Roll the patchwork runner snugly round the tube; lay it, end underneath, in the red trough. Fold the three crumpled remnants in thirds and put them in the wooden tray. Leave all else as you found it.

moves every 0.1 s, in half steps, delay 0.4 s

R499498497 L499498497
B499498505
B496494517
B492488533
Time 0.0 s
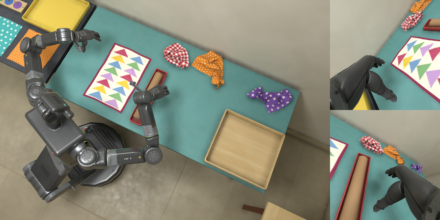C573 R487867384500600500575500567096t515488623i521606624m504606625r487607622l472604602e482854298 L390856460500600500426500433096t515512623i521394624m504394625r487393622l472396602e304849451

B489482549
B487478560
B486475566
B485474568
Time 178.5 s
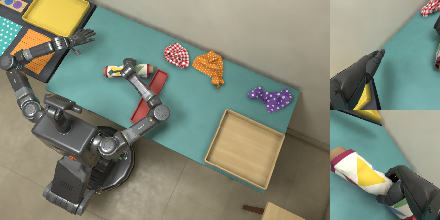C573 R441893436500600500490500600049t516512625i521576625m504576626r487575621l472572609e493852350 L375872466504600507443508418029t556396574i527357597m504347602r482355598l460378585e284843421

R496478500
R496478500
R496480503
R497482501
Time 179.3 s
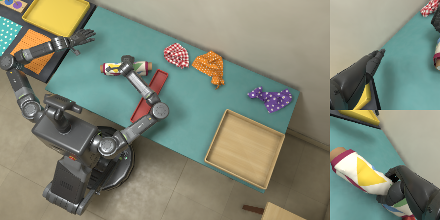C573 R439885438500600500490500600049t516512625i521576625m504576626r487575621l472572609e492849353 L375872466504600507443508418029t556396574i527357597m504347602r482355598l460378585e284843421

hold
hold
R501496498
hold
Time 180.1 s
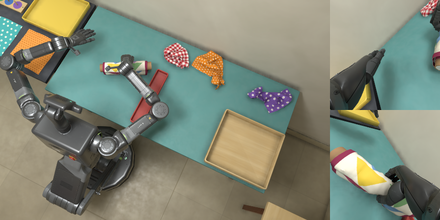C573 R439884438500600500490500600049t516512625i521576625m504576626r487575621l472572609e491848353 L375872466504600507443508418029t556396574i527357597m504347602r482355598l460378585e284843421

R498492524502508501500
R496492532502510501500
R498492538500512500500
R499492536500512500500
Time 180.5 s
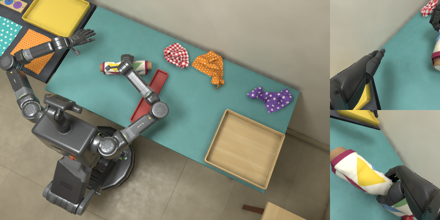C573 R439884439500600500491500600049t516512625i521576625m504576626r487575621l472572609e491848354 L375872466504600507443508418029t556396574i527357597m504347602r482355598l460378585e284843421

R499492536500512500500e474488527
R497492535502512501500e474488527
R498490538502512501500
R501492537500512500500
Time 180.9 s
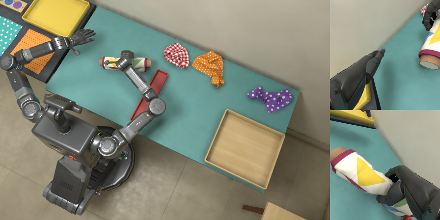C573 R438883446500600500499500600049t516512625i521576625m504576626r487575621l472572609e487848358 L375872467504600507443508418029t556396574i527357597m504347602r482355598l460378585e284843421

R502492538500512500500
R502492538500512500500
R504494539502512501500
R507494538503512499500
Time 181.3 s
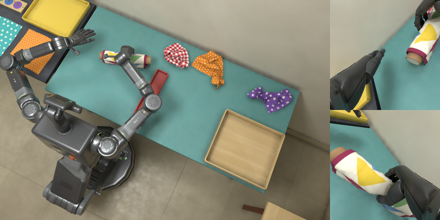C573 R438882454499600500507500600049t516512625i521576625m504576626r487575621l472572609e482846364 L375872466504600507443508418029t556396574i527357597m504347602r482355598l460378585e284843421

R510496537501512498500
R511496538500512500500
R512496541500514500500
R512496541502514501500
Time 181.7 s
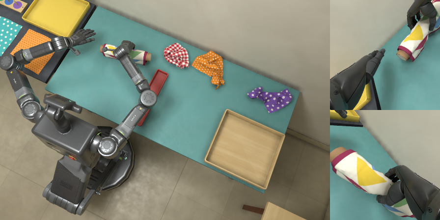C573 R438881462499600500515500599049t516512625i521576625m504575626r487575621l472572609e476844369 L375872467504600507443508418029t556396574i527357597m504347602r482355598l460378585e284843421

R513494539503514499500
R513496539501512498500
R512496541501512498500
R512498541500512500500e431478527
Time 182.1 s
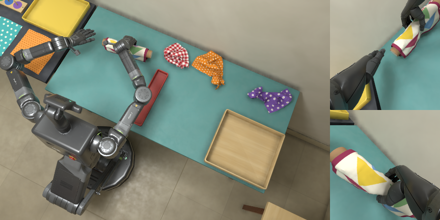C573 R440881470499600499524501597049t516512625i521576625m504575626r487575621l472572609e468843374 L375872467504600507443508418029t556396574i527357597m504347602r482355598l460378585e284843421

R513498539502514501500e421474528
R514494537503514499500
R509496525503512499500
R505498512t499508499i500497500m500498499r500495500l501500500
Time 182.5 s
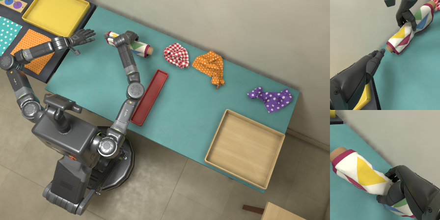C573 R443881479500600499532501595049t516512625i521576625m504575626r487575621l472572609e458842379 L375872466504600507443508418029t556396574i527357597m504347602r482355598l460378585e284843421

R504500500t500515498i500494499m500496499e442494512
R503498495t500522497i500491499m500494499e467496507
Rr501497499e485500503
hold
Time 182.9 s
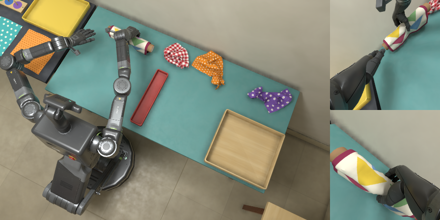C573 R445881486499600500540500592049t516512625i521576625m504575626r487575621l472572609e441837383 L375872467504600507443509418029t556396574i527357597m504347602r482355598l460378585e284842421

Ri500490498
Rr500498500
R501496494500500500500
hold
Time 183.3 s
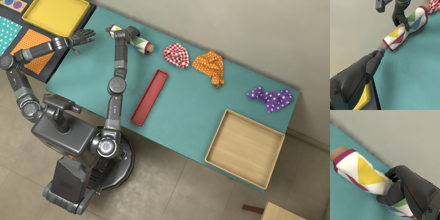C573 R445881486499600500540500592049t516512625i521577626m504576626r487574622l473572609e434836384 L375872466504600507443509418029t556396574i527357597m504347602r482355598l460378585e284842421

hold
Rr501497499
hold
R500496491
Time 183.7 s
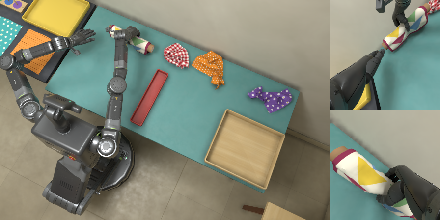C573 R445882486500600500540500592049t516512625i521576625m504576626r487575622l473572609e434837384 L375872467504600507443508418029t556396574i527357597m504347602r482355598l460378585e284842421

Rr500498500
hold
hold
hold
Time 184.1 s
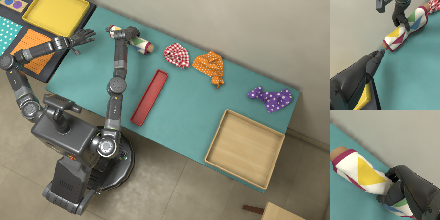C573 R445882486500600500540500592049t516512625i521576625m504576626r488575622l473572609e434836384 L375872466504600507443508418029t556396574i527357597m504347602r482355598l460378585e284842421

Rr500497499
hold
hold
hold
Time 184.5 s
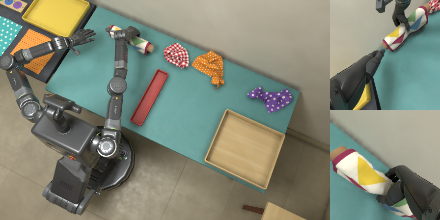C573 R445882486500600500540500592049t516512625i521576625m504576626r487575622l473572609e434837384 L375872466504600507443508418029t556396574i527357597m504347602r482355598l460378585e284842421

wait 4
R499500493e512508499
R500504491500498500500e526516498
R501510489e534520496
R499514488500496500500e534518496
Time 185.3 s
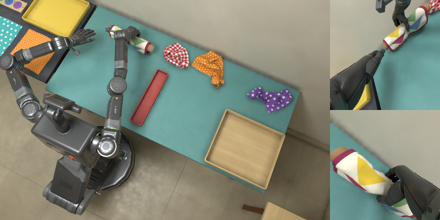C573 R445882486500600500540500592049t516512625i521576625m504576626r487575621l473572609e434837384 L375872466504600507443508418029t556396574i527357597m504347602r482355598l460378585e284842421

R497514489500494500500r500498500
R496512486
R496512486
R497510485
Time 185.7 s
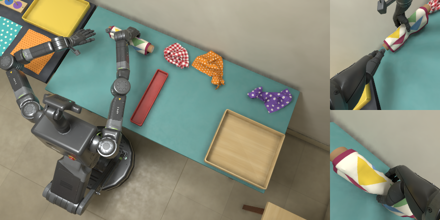C573 R445883485500600500539500592049t516512625i521576625m504576626r487575621l473572609e439839384 L375872467504600507443508418029t556396574i527357597m504347602r482355598l460378585e284842421

R497508485e522504493
R497508485e522500493
R495508484e519498494
R495510484e518502496
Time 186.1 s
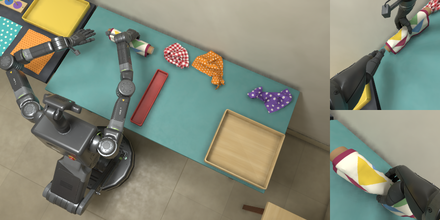C573 R444887484500600500537500593049t516512625i521576625m504576626r487575622l473572609e445842382 L375872466504600507443509418029t556396574i527357597m504347602r482355598l460378585e284842421

R494508486500498500500
R496508486
R494506486
R497506485
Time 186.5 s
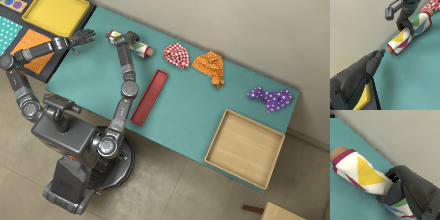C573 R443889482500600500537500593049t516512625i521576625m504576626r487575622l473572609e451843381 L375872466504600507443508418029t556396574i527357597m504347602r482355598l460378585e284842421

R497506485
R497506485
R495506484
R494504486
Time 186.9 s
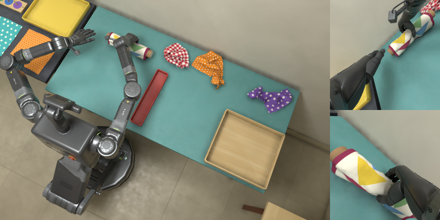C573 R442891479500600500536500593049t516512625i521576625m504576626r487575622l473572609e454844380 L375872467504600507443508418029t556396574i527357597m504347602r482355598l460378585e284842421

R494504486
R496504486
R496504486
R496504486
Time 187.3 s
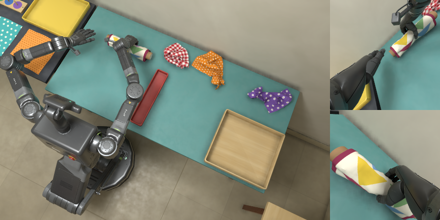C573 R441893477500600500536500593049t516512625i521576625m504576626r487575622l473572609e458846378 L375872466504600507443508418029t556396574i527357597m504347602r482355598l460378585e284842421

R494504486
R497504485
R496502486
R496502486
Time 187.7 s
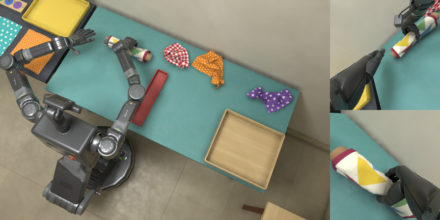C573 R440894475500600500536500593049t516512625i521576625m504576626r487575622l473572609e460847377 L375872466504600507443508418029t556396574i527357597m504347602r482355598l460378585e284842421

R495502488
R497502489
R498500490
R498500490
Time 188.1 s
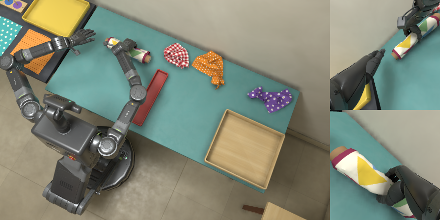C573 R439896473500600500536500593049t516512625i521576625m504576626r487575622l473572609e462848376 L375872466504600507443508418029t556396574i527357597m504347602r482355598l460378585e284842421

R497500489
R498500492
R498500492
hold
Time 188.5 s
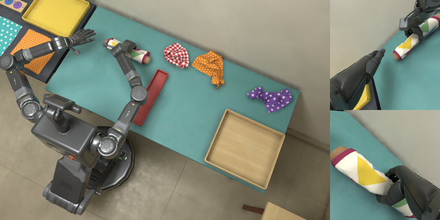C573 R438897471500600500536500593049t516512625i521576625m504576626r487575622l473572609e463848376 L375872467504600507443508418029t556396574i527357597m504347602r482355598l460378585e284842421

hold
hold
R501498498
R499500497
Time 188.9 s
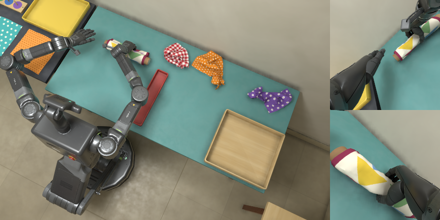C573 R438897470500600500536500593049t516512625i521576625m504576626r487575622l473572609e464849375 L375872466504600507443508418029t556396574i527357597m504347602r482355598l460378585e284842421

hold
hold
R502498496
hold
hold
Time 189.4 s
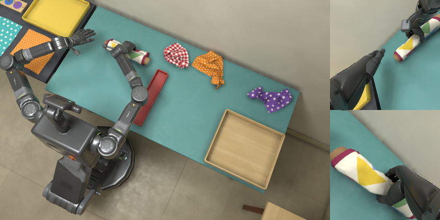C573 R438898470500600500536500593049t516512625i521576625m504576626r487575622l473572609e464849375 L375872466504600507443508418029t556396574i527357597m504347602r482355598l460378585e284842421

hold
Rt500519497i500492499m500495498r501499500l499501500
Rt499508499i500501500m500503499r500506500l499509501
Rt499495500i500510501m500511500r500513500l500517500
Rt499490500i500512500m500513500r500514500l500517498
Rt499488500i500511500m501511500
Rt500494500i500505500m500505500
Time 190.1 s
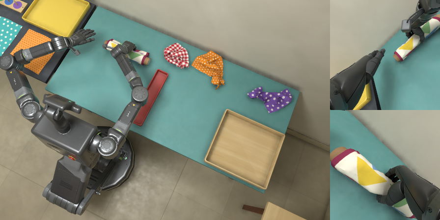C573 R438898470500600500536500593049t516512625i521577625m504576626r487575622l473572609e464849375 L375872466504600507443508418029t556396574i527357597m504347602r482355598l460378585e284842421

Ri500501500m500501500
hold
Rt500503500i500501500r500496500l499500500
Rt500508500i500499500m500498500
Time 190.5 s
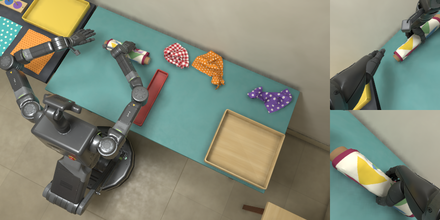C573 R438898470500600500536500593069t515505625i521589626m504589626r487590622l473589609e464849375 L375872466504600507443508418029t556396574i527357597m504347602r482355598l460378585e284842421

Rt500511500i500496500m500497499
Rm500497500r500498500l500500499
Ri500496500m500496500r500496500l500498499
Rt500492500i500502500m500502501r500503500l500504499
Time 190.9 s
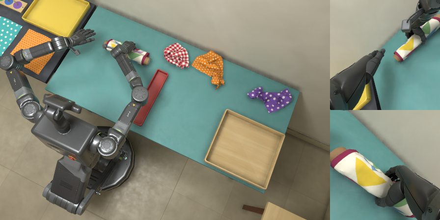C573 R438898470500600500536500593072t515504625i521590626m504590626r487590622l473588609e464849375 L375872466504600507443508418029t556396574i527357597m504347602r482355598l460378585e284842421

Rt500490500i500504500m500504500r500506500l499509497
hold
hold
hold
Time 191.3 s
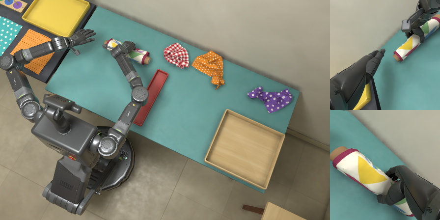C573 R438898470500600500536500593058t515514625i521586626m504587625r487585622l473584611e464849375 L375872466504600507443508418029t556396574i527357597m504347602r482355598l460378585e284842421

hold
R499496497t500499500 L507500499501500498500
R501492498i500501500 L515502501504500497500
R501486498t500499500 L523504503506500497500
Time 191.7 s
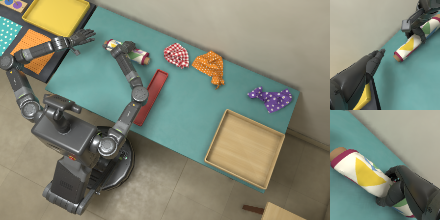C573 R438898470500600500536500593071t515504625i521590626m504590625r487591622l473589609e464849375 L375872466504600507443508418029t556396574i527357597m504347602r482355598l460378585e284842421

R502484496t500499500m500501500r500501500l499504499 L528506506507500495500
R500482496 L532506508507502495500
R501482498t500499500i500501500m500501500r500501500l499504499 L534506509507502495500
R501482498m500501500 L534506509507500495500
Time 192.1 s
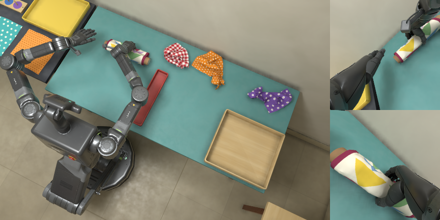C573 R438897470500600500536500593072t515503625i521591626m504591625r487591622l473589609e464849375 L377873467506599509443510418029t556396574i527357597m504347602r482355598l460378585e285843421

R501484498t500499500i500502500m500501500r500501500l500502499 L534508509508500493500
R500484496 L532508508508500493500
R500482496t500499500m500501500r500501500 L533506506510502494500
R499482497 L532506508509500496500
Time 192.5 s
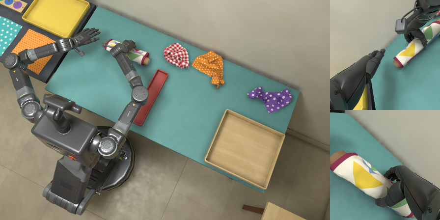C573 R438894470500600500536500593074t515502625i521591626m504591625r487592622l472593608e464848375 L383874469509599513443516420029t556396574i527357597m504347602r482355598l460378585e288844423

R501482498t500499500m500501500r500501500e496486503 L532506508507500495500
R501484498 L532506508507500495500
R502482496t500499500i500501500m500501500r500501500l500501500 L535506507508502493500
R502484496 L534508509508502493500
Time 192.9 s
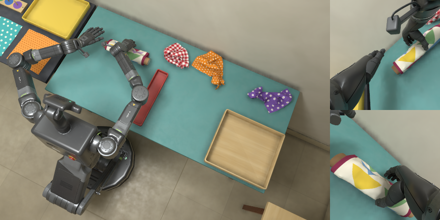C573 R437891470500600500536500593077t515501625i521593626m504592625r487593622l472594607e464846375 L389876472513597519443523421029t556396574i527357597m504347602r482355598l460378585e292847424

R504484497t500498500i500502500m500502500r500502500l500502499 L531508510508500493500
R511486497505500498500 L531510510508500493500
R517488493511498497500t500497500i500503500m500504500r500504500l500503499 L533512511510500494500
R528490490519496494500 L533516511509500496500
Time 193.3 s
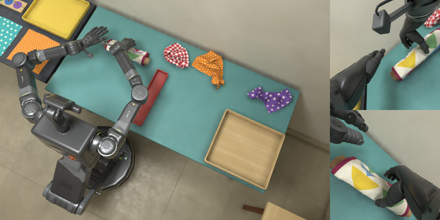C573 R438889470500600500536500593078t515500625i521593626m504593625r487594622l472595607e464844375 L396878474517596524444529422029t556396574i527357597m504347602r482355598l460378585e297849426

R533492488524494493500t500497500i500503500m500504500r500504500l499504498 L532516513509502496500
R539494487527492492500t500497500i500503500 L531518514508502493500e523514503
R539494487527492492500t500496500i500503500m500503500r500503500l500503499 L531522514508500493500
R539496487527492492500i500503500m500503500r500503500 L529522513508500493500
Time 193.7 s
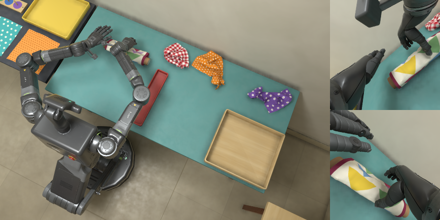C573 R440886470502600504535495593084t515497625i521596626m504597625r487597622l473597606e467843374 L402881477521593529445536424029t556396574i527357597m504347602r482355598l460378585e301852427

R539496487527492492500t500497499i500503499m500503500r500503500l500502499 L529522513508500493500
R541498488527492492500m500503500r500503499l500503499e542516459 L531520514508502493500
R541496488527494492500t500497499i500504499m500504500r500503499l500504498 L530518516509502496500
R536496488524494493500r500503500 L527518512507500495500
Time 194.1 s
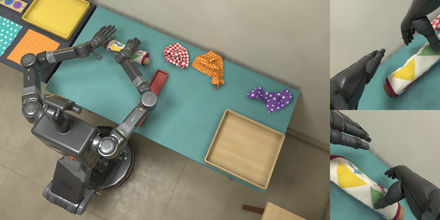C573 R447885468506597523530476592093t515493624i521601626m504600625r487601622l472601604e477846367 L409885480525591534446542427029t556396574i527357597m504347602r482355598l460378585e306855428

R529496488521494495500m500501500r500501500 L522516510507500495500
R523496492516494495500t500498500i500503499m500501500r500501500 L517512507505500496500
R517498493511496497500 L512508507504500497500
Rt500499500
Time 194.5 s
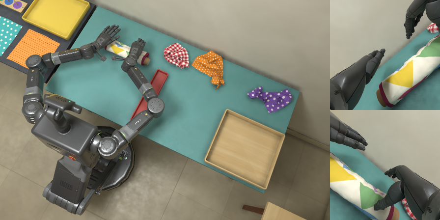C573 R456885467510591541524458588096t515490624i521602626m504605626r487605621l473603603e486849359 L415889484528588538447548430029t556396574i527357597m504347602r482355598l460378585e310860428

R504498497503500499500
hold
hold
hold
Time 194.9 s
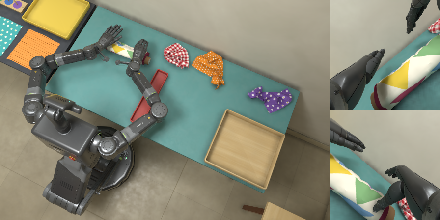C573 R460884466511586550519449584096t515488623i521605624m504606626r487606621l472604602e490853353 L418892486530586541448551431029t556396574i527357597m504347602r482355598l460378585e314863427

hold
hold
R500498500 L498498499
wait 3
Ri500501500
Rt516510503i501507497m500503499r500501500
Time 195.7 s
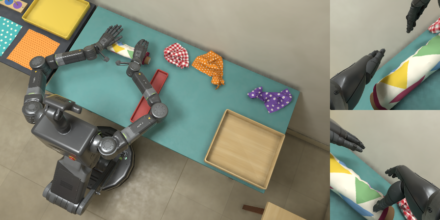C573 R460884466512586550519449584096t515487623i521605624m504606626r487606621l472604602e490853353 L418892486530586541449551431029t556396574i527357597m504347602r482355598l460378585e314864427

Rt547539497i502520490m501513497r500508498l498502499
Rt559569479i504527483m501533489r499514495l495506496
R498498499t536587459i505528477m501534486r497529484l492513490
Rt497577456m500528483r496526482l491514487
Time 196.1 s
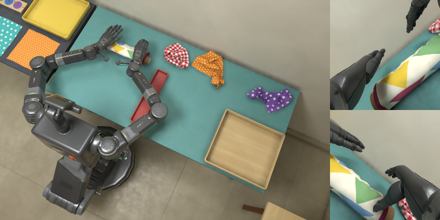C573 R460884466512586550519449584096t516488623i521606624m504606626r487606621l472604602e490853353 L418892486530586541449551431029t556396574i527357597m504347602r482355598l460378585e314864427

Rt481548471i502509491m500515487r497519484l493513487
Rt483522487i500504496m500508491r498510490l496507492
Rt491508495
Rt494503499l499502497
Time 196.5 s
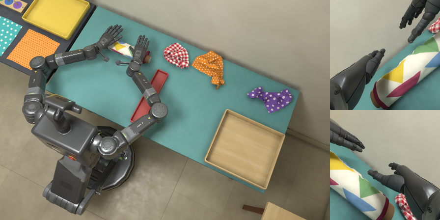C573 R460884466512586550519448584056t579569596i526637603m504642613r485631611l466613596e490853353 L418892486530586541449551431029t556396574i527357597m504347602r482355598l460378585e314864427

Rl499502497
hold
R501498498
R502504501 L502500501
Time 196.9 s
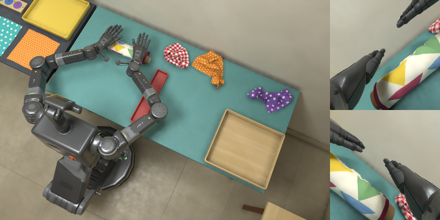C573 R460884466512586550519448583031t558603574i527644597m504653602r482645598l461621588e490854353 L418892486530586541449551431029t556396574i527357597m504347602r482355598l460378585e314864427

R502510505 L505502503
R501518512 L510506507
R501524514 L513508509
R502528517 L517510511501500498500
R503528515 L517508511
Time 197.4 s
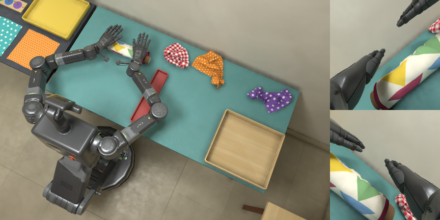C573 R460885467512586550519448583030t556604575i526644597m504653602r482645597l461621588e490854353 L418892486530586541449551431029t556396574i527357597m504347602r482355598l460378585e314864427

R502526517 L514508512
R501526514e485510515 L514508512
R502526513 L511510508
R503524511 L510512507
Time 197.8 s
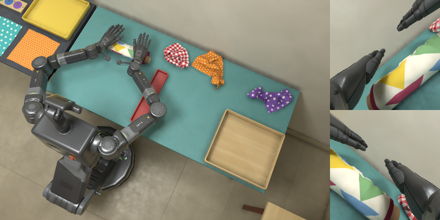C573 R461890470512586550519449584030t556604575i526644597m504653602r482645597l461621588e488856355 L421894488531586541449551431029t556396574i527357597m504347602r482355598l460378585e317865427

R501522507 L506514506
R502520505 L504516505
R503518504 L501516503e507504499
R502518501 L502516501e507502499
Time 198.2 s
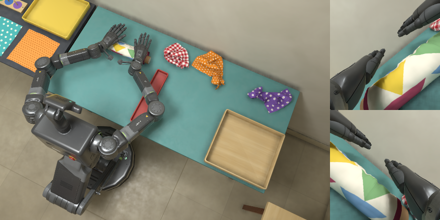C573 R461895473512586550519448584030t556604575i526644597m504653602r482645597l461621588e485859357 L423896491531586541449551431029t556396574i527357597m504347602r482355598l460378585e321866428

R500516500 L502516501
R500512500 L502514501
R500508500 L501510498
R500506500 L501506498
